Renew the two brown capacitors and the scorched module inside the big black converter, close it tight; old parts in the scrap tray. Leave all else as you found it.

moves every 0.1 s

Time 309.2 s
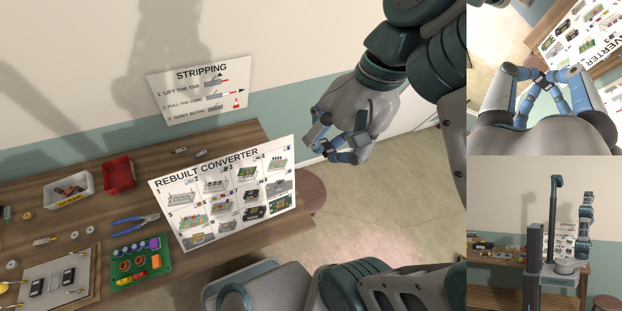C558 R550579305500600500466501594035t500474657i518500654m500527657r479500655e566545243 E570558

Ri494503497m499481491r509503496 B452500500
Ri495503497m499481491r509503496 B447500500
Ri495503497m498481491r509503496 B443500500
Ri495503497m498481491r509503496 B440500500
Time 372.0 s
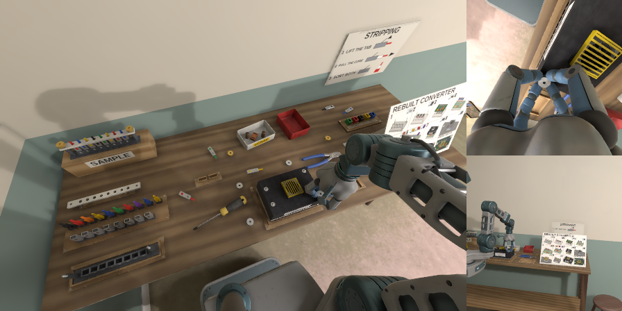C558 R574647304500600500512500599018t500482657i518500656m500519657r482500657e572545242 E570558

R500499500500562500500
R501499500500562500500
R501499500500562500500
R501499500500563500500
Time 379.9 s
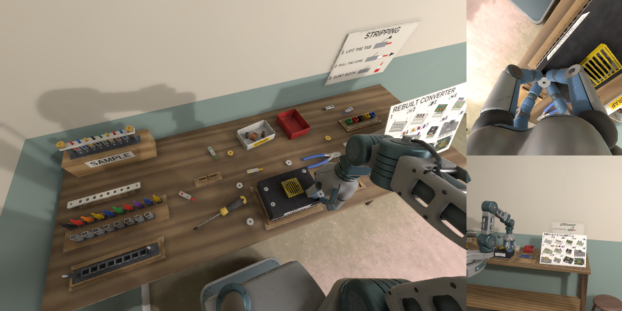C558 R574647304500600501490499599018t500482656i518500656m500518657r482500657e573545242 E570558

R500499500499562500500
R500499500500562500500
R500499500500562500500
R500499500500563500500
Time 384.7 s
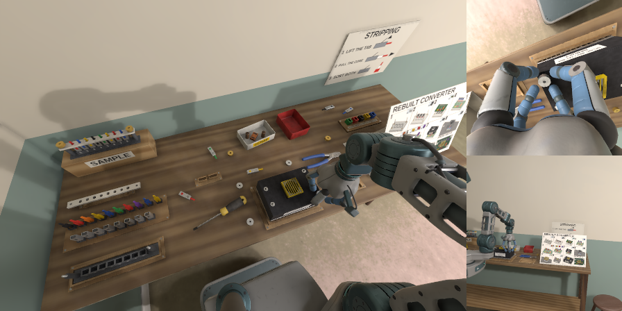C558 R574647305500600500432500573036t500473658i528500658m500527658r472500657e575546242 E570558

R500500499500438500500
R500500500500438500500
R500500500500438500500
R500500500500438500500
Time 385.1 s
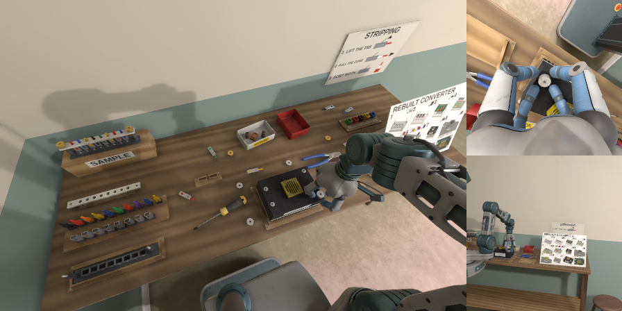C558 R574647305500600500402500481036t500473658i528500658m500527658r472500657e577546242 E570558

R500500500500438500500
R500499500500437500500
R500500499500451500500
R500500500500475500500
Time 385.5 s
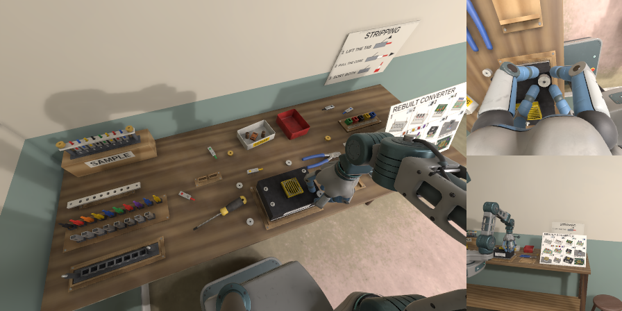C558 R574647304500600500448500415036t500473658i528500658m500527658r472500657e578547242 E570558

hold
hold
hold
R500500499500498500500t500506500i494500500m500494500r504500501
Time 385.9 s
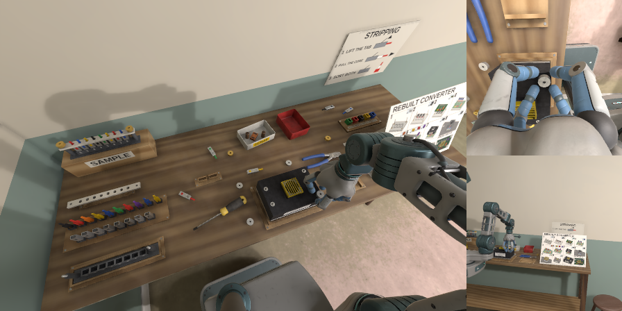C558 R574647305500600500453500412036t500473658i528500658m500527658r472500657e578547242 E570558

R499501500500496500500
Rt500506500i494500500m500494500r505500500
R500501500t500506500i494500500m500494500r506500500
Rt500506500i494500500m500494500r506500500
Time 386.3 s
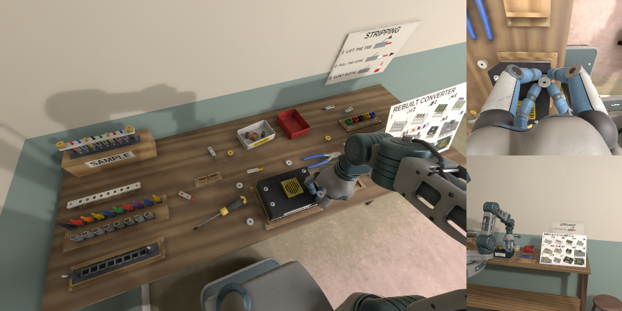C558 R574647305500600500456500410023t500480658i521500658m500521658r477500658e578547242 E570558

R500500499500504500500t500501500i494500500m500499500r506500500
R500500499500525500500t500500499i500500499r503500499
R500501499500548500500t500511494i485500492m500484492r514500493
R500501500500560500500t500521489i472500483m500471483r527500484
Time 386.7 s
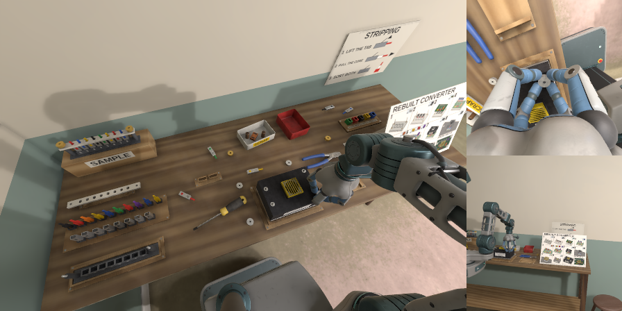C558 R574647304500600500421500438019t500481658i519500658m500519658r481500658e577547242 E570558

R500500500500562500500t500527484i463500474m500463474r535500475
R500500500500562500500t500526485i464500475m500464475
R500500500500563500500r534500476
R500499500500563500500
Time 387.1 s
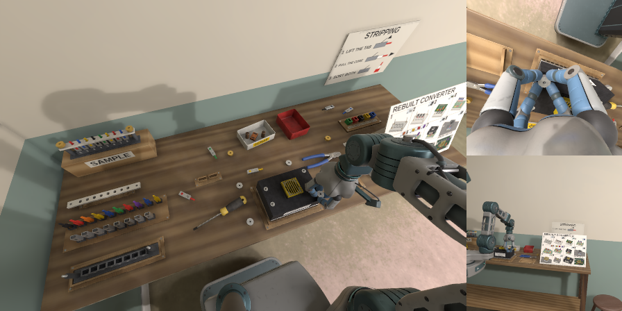C558 R574647305500600500403500523018t500482657i518500657m500518657r482500657e576546242 E570558

R500499500500563500500
R500499500500562500500
R500499500500562500500
R500499500500563500500
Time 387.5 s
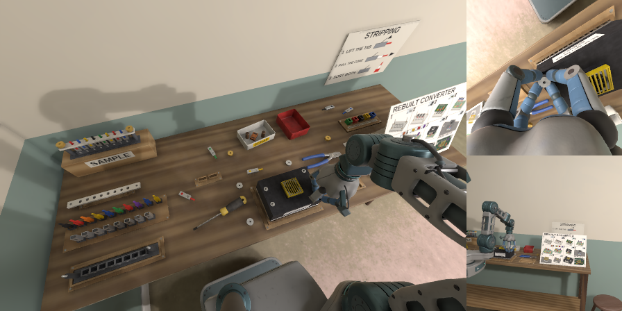C558 R574647304500600500457500590018t500482657i518500657m500518657r482500657e574546242 E570558

R500499500500563500500
R500499500500562500500
R500499500500562500500
R500499500500563500500
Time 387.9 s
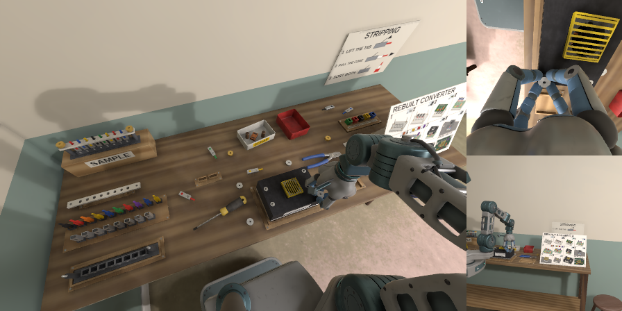C558 R574647304500600500544500590018t500482657i518500657m500518657r482500657e572545242 E570558

R500499500500563500500
R500499500500562500500
R500499500500562500500
R500499500500563500500
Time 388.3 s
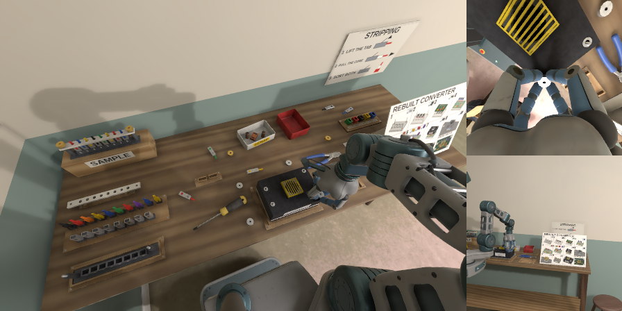C558 R574647304500600500598500522018t500482657i518500657m500518657r482500657e568545243 E570558

R500499500500563500500
R500499500500563500500
R500499500500562500500
R500499500499562500500
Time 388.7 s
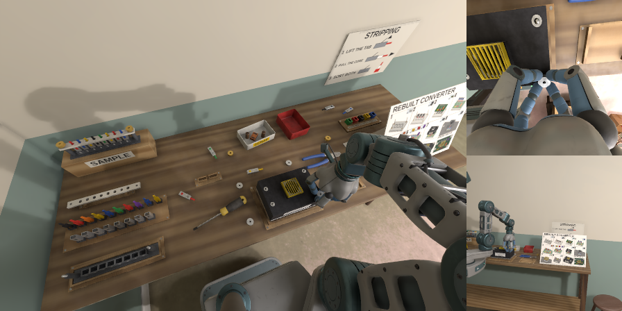C558 R574647305500600500578500437018t500482657i518500657m500518657r482500657e563545243 E570558

R500499500500562500500
R500499500500563500500
R500499499500559500500
R500499499500538500500
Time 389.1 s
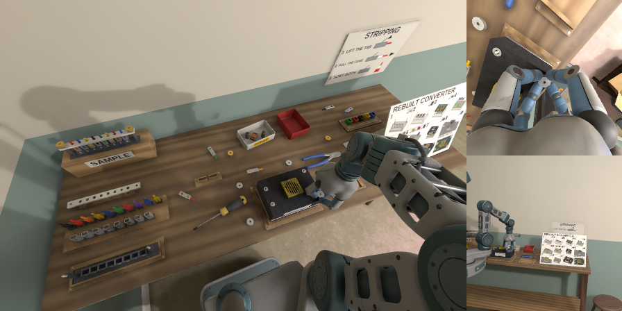C558 R574647304500600500505500400018t500482657i518500657m500519657r482500657e558545244 E570558

hold
hold
R500499500499500500500
hold
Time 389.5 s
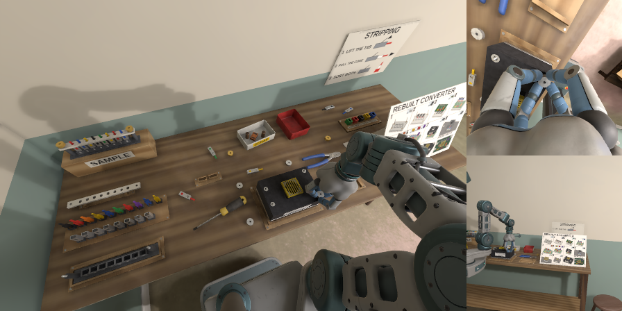C558 R574647305500600500499500400018t500482657i518500657m500519657r482500657e557545245 E570558

hold
R500499499500502500500t500513494i481500490m500480490r519500490
R500498499500499500500t500499500i501500500m500499500r501500500
R500498500500478500500t500498500i502500500m500502500r498500500e508500498
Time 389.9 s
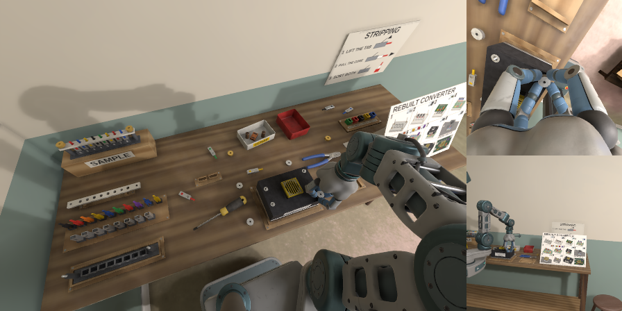C558 R574647304500600500499500400019t500481658i519500658m500519658r481500658e557545245 E570558

R500499500500454500500t500496500i504500500m500504500r496500500
R501499500500440500500t500493499i507500499m500508499r492500499
R500500500500438500500t500492499i507500499m500508499r491500499
R500500499500438500500t500495500i505500500m500505500r494500500
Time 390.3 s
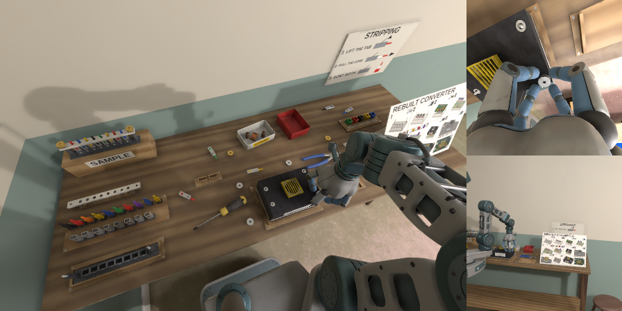C558 R574647305500600500575500434036t500473657i527500657m500527657r473500657e562545244 E570558

R500500499500438500500i502500500m500501500r498500500
R500500500500437500500
R500500500500437500500r501500500
R501500500500438501500
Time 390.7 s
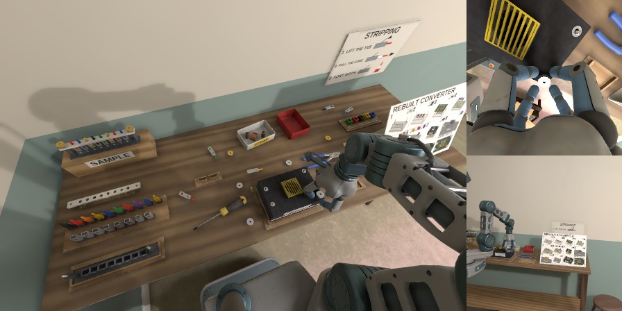C558 R574647304501600500600499508037t500472657i528500657m500528658r472500657e567545243 E570558

R501500500500438501500
R500500500500438500500
R500500500500438500500
R500500500500438500500
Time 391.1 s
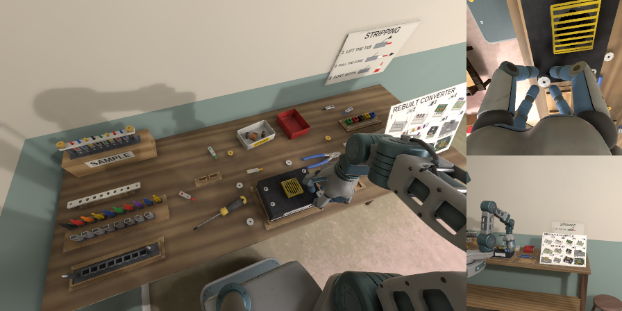C558 R574647304500600500547500588037t500472657i528500657m500527658r472500657e571545242 E570558

R500500500500437500500
R500499500500437500500
R500500499500438500500
R500500500500438500500
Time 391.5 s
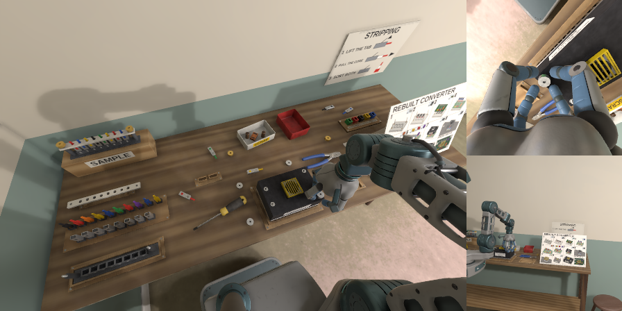C558 R574647304500600500460500592037t500472657i528500657m500527658r472500657e574546242 E570558

R500500500500438500500
R500500500500438500500
R500500500500438500500
R500500500500438500500
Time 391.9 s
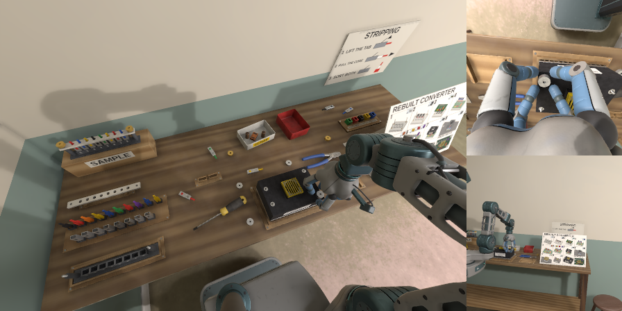C558 R574647305500600500403500526037t500472657i528500657m500527658r472500657e576546242 E570558

R500499500500437500500
R500499500500437500500
R500500499500438500500
R500500500500438500500
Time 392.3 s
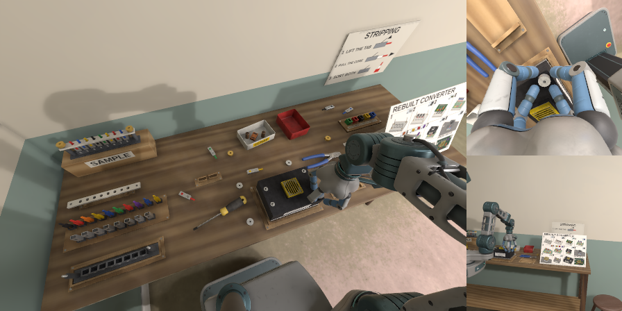C558 R574647304500600500420500441037t500472657i528500657m500527658r472500657e577547242 E570558

R500500500500442500500
R500500500501463500500
R500500500501485500500
hold
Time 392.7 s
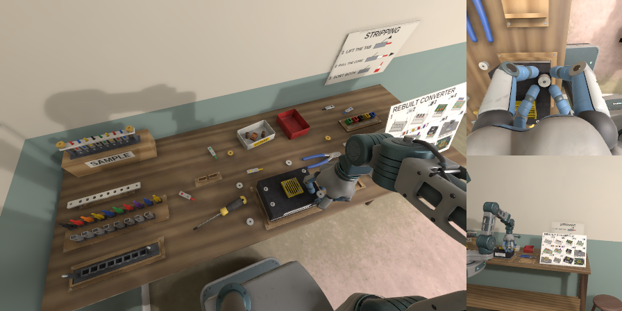C558 R574647305500600500454500411037t500472657i528500657m500527658r472500657e578547241 E570558

hold
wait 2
R501500499500499500500t500505500i495500500m500495500r504500500
R501501499500497500500
R501501499500497500500t500505500m500495500r504500500
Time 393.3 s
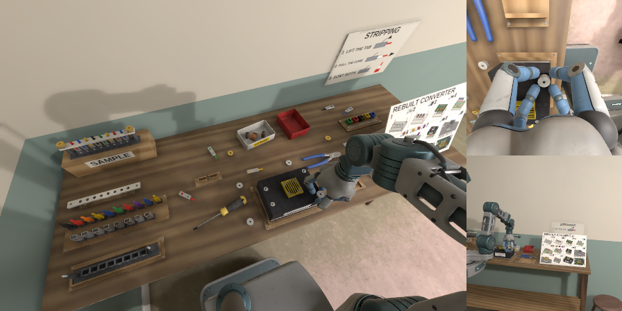C558 R574647304500600500455500411030t500476657i525500657m500524658r475500657e578547241 E570558

Rt500505500i495500500m500495500r504500500
R500500500t500505500i495500500m500495500r504500500
R500500500500504500500t500505500i495500500m500495500r504500500
R500500500500525500500t500499500i495500500m500499500r505500500
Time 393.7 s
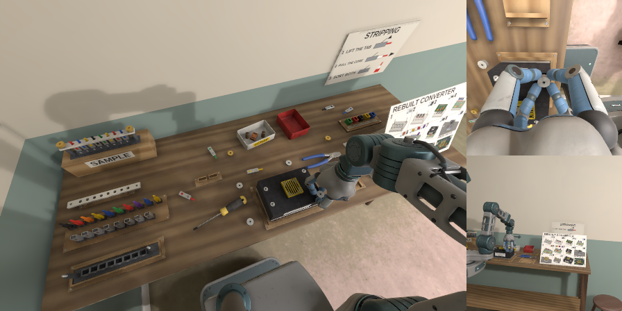C558 R574647304500600500455500411022t500480658i520500658m500520658r478500658e578547241 E570558

R500500500500547500500t500502499i499500499m500498499r501500499
R500501500500558500500t500513493i483500491m500482490r517500491
R500501500500561500500t500523487i469500479m500467479r531500480
R500500500500561500500t500529482i460500470m500458469r540500471
